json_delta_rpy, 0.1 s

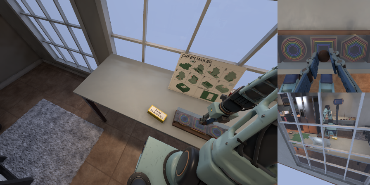R 339 -114 105, 0 1 -100, 24 -97 -1, 29. Base. Camera -14 165 710, 52 24 -82, 41 -91 0

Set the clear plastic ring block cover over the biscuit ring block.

{"arm": {"position": {"x": 0.7, "y": -0.4, "z": -1.7}, "grip": 0.14}}
